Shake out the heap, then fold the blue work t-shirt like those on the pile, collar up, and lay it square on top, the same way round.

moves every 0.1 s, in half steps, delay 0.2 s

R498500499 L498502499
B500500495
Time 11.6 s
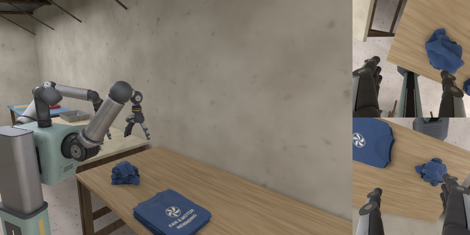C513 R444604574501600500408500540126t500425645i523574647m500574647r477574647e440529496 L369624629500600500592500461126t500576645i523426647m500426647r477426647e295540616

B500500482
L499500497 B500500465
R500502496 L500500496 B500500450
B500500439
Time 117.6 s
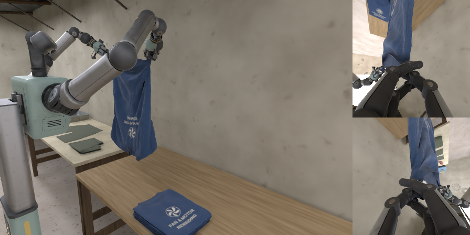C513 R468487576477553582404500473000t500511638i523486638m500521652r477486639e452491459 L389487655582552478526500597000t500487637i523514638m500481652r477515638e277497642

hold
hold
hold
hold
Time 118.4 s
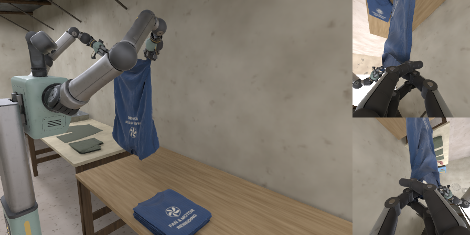C513 R468487576477553582404500473000t500512638i523486638m500521652r477486639e452491459 L388487654582552478526500597000t500487637i523514638m500481652r477515638e277497642

hold
hold
hold
hold
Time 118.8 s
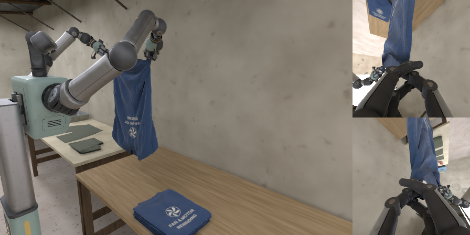C513 R468487576477553582404500473000t500511638i523486638m500521652r477486639e452491459 L388487654582552478526500597000t500487637i523514638m500481652r477515638e277497642

hold
hold
hold
hold
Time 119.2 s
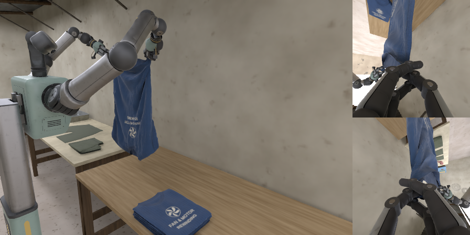C513 R468487576477553582404500473000t500512638i523486638m500521652r477486639e452491459 L388487654582552478526500597000t500488637i523514638m500481652r477515638e277497642

hold
hold
hold
hold
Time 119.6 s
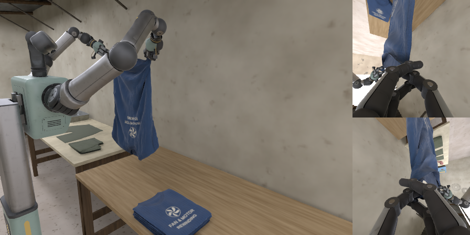C513 R468487576477553582404500473000t500512638i523486638m500521652r477486639e452491459 L388487654582552478526500597000t500487637i523514638m500481652r477515638e277497642

hold
hold
hold
hold
hold
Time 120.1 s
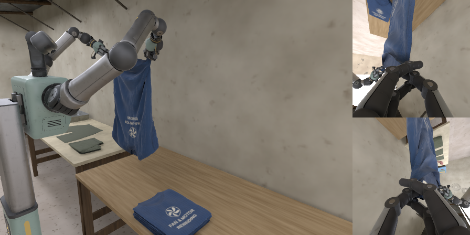C513 R468487576477553582404500473000t500512638i523486638m500521652r477486639e452491459 L388487654582552478526500597000t500488637i523514638m500481652r477515638e277497642

hold
B501500500
B507499500
B517497499
B528494499
B537492499
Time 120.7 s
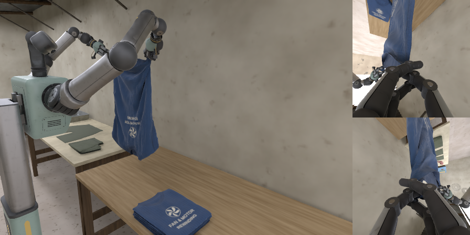C513 R468486576477553582404500473000t500512638i523486638m500521652r477486639e455491460 L389486655582552478526500597000t500487637i523514638m500481652r477515638e280497644

R511506505 B542491499
B547491498
B550490498
B549491498
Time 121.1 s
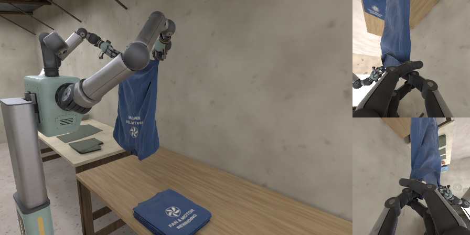C513 R484487586478553582403500474000t500511638i523486638m500521652r477486639e470491470 L405487665582552478526500597000t500487637i523514638m500481652r477515638e295497655

B547491498
B544491498
B538492499
B530494499
